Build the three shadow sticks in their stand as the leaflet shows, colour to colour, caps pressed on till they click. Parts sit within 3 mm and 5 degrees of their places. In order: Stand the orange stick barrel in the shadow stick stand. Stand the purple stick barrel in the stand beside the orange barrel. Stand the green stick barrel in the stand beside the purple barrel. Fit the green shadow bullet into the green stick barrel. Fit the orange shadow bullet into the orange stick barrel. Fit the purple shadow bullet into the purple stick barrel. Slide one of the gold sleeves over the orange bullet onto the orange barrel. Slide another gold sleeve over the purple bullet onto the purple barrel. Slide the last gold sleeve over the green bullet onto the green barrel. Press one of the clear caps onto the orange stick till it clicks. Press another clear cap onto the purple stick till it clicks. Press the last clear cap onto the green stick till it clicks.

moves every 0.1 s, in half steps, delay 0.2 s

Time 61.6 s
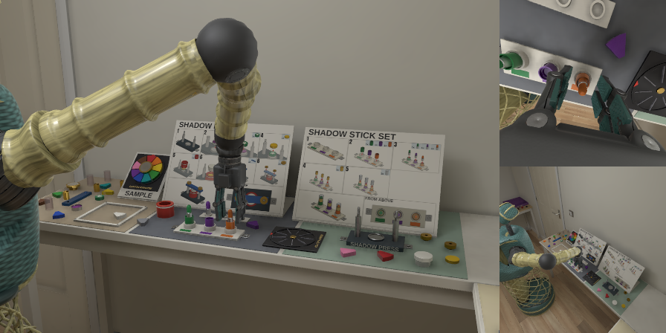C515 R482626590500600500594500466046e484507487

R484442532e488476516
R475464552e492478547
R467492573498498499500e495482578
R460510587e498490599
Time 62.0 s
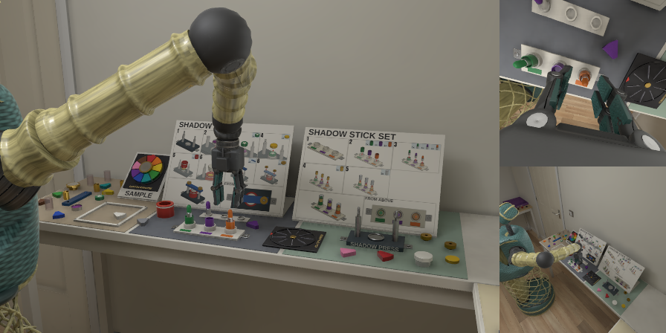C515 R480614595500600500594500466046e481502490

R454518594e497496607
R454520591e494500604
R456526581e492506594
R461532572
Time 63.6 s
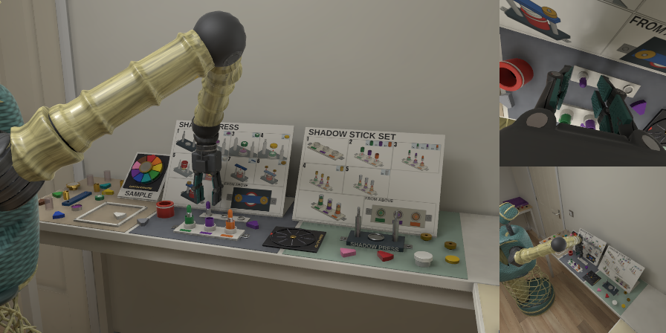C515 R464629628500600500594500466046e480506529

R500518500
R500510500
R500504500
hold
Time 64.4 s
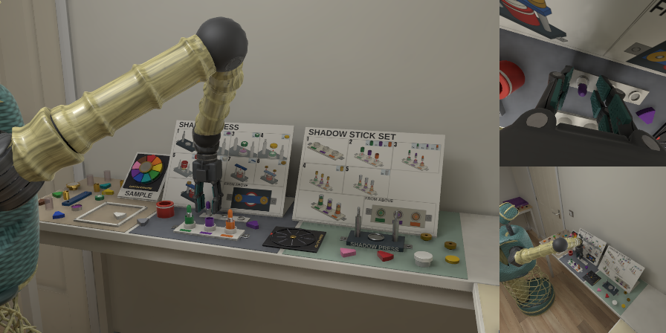C515 R464634627500600500594500466023e480507531

R499498502500500500497
hold
R499500502500500500497
R500500500500500500497
R500500500500500500497
R500498500500500500497
R500486500500500500497
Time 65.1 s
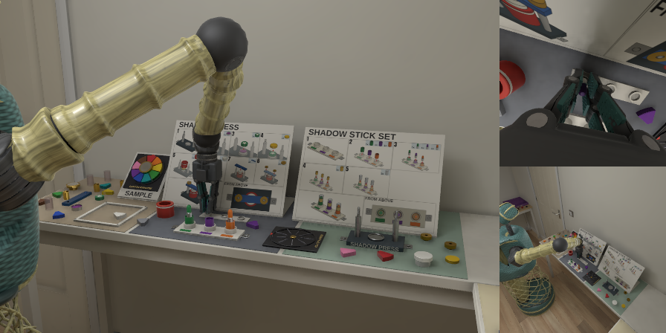C515 R464634627500600500594500466011e480507531

R500468500500500500497e499488484
R501440494500500500505e495478469
R502422483e491466454
R502432459e496468436
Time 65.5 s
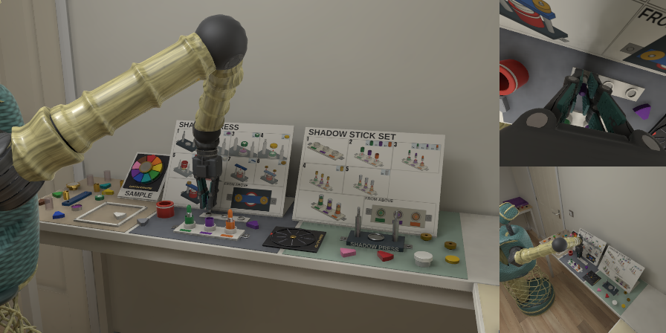C515 R464627627500600500594500466011e480504528

R504456433e501476420
R509480409e504486404
R511494396e505494398
R509508400e506504405
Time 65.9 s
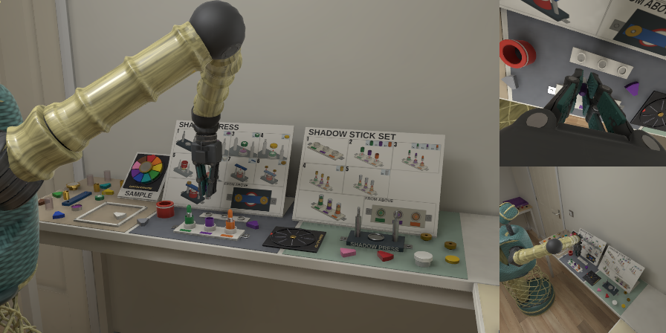C515 R465616614500600500594500466011e480499511

R507520417498500499500e505510425
R504528451e506512461
R502530479
R500520496
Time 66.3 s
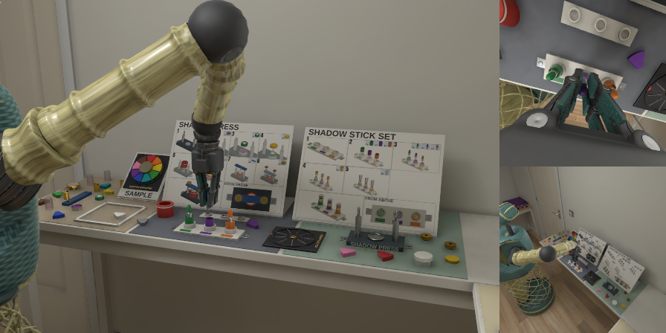C515 R467620596500600500594500466011e481501495

hold
hold
hold
hold
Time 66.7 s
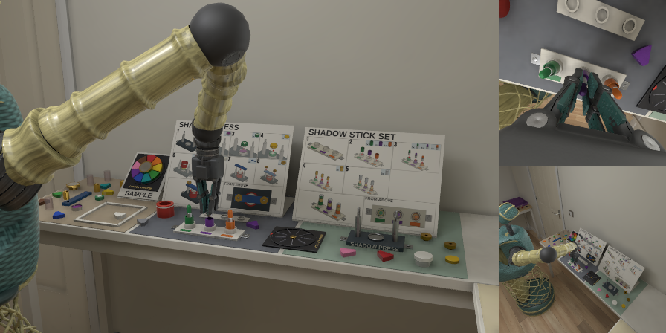C515 R467622596500600500594500466011e481501496

R500502500502500501500
R499506497504500502500
R499508497
R500510500
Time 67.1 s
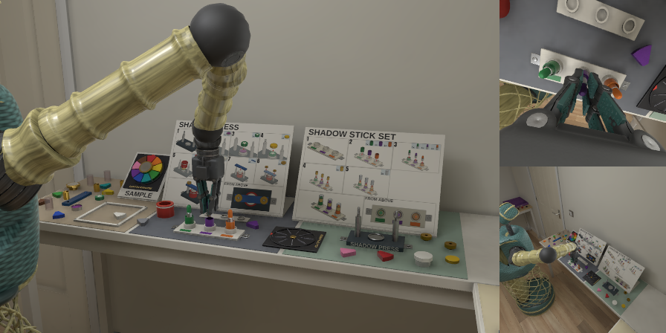C515 R467623595499600501594501466011e482502494

R499510502
R499510502
R500508500
R500508500
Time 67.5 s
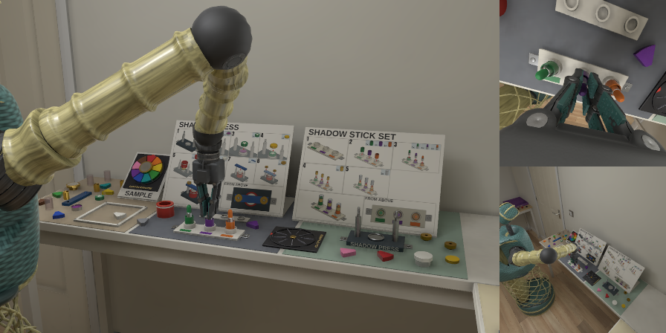C515 R467625595499600501594501466011e482503495

R498510499
R498510499
hold
R500502500
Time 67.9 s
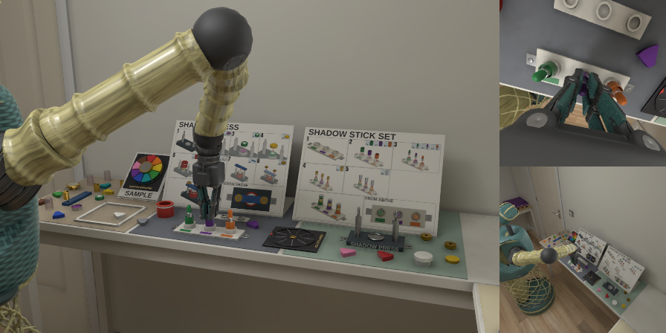C515 R467627595499600501594501466011e483503496

hold
hold
R500502500500500500535
hold
hold
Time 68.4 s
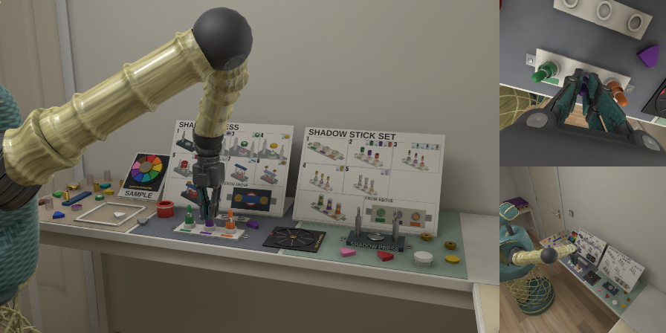C515 R467628595499600501594501466016e483503496

hold
hold
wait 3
R499486502
R497470501e496494485
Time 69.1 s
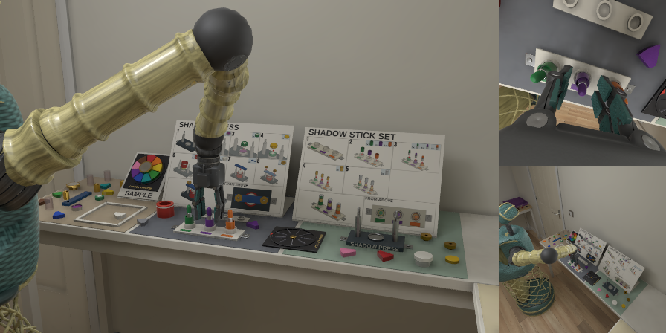C515 R467628595499600501594501466046e483504496

R492444507500506500500e490482484
R481426517500512500500e479466492
R462424537501516498500e472454520
R445436553501518498500e468450547
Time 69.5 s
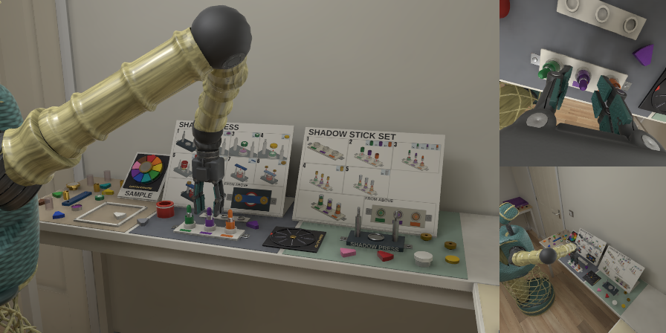C515 R466619596499600502593501463046e480499494

R435452566498522499500e467450573
R427464571500524500500e463456584
R427476573501526498500e461460590
R424482574501528498500e456462594
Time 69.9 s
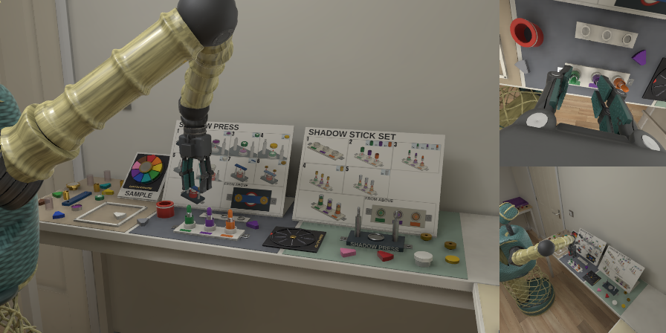C515 R454607608501600501587500450046e473489508

R423488576501530498500e453464597
R423492576501530498500e446468596
R424492574501532498500e443470595
R424492574503532499500e437472592
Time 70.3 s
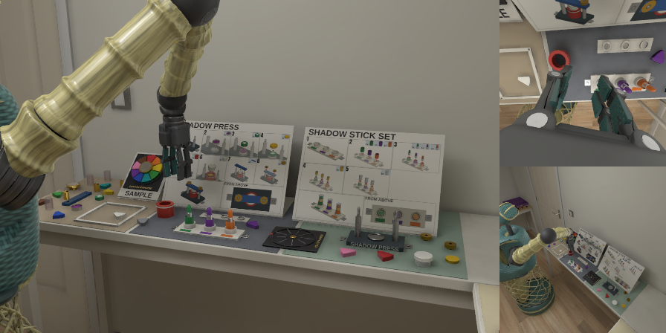C515 R438603624503600501574499433046e462481529

R424492574503532499500e433476587
R424492574501534498500e429480586
R424492574501534498500e427484582
R424492574501534498500e426486580
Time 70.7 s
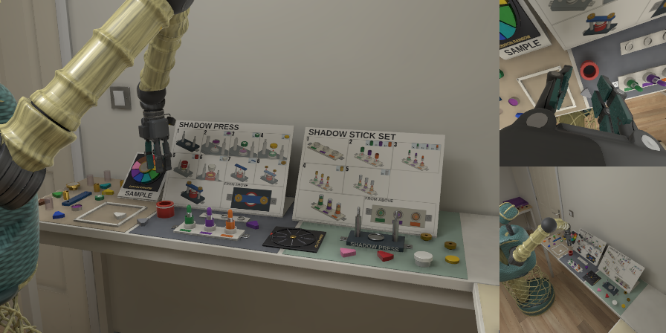C515 R422601640505600501555498417046e447475549

R424492574501534498500e423490576
R424492574501534498500e422494573
R424492574501534498500e421498571
R425492572502534496500e421502566
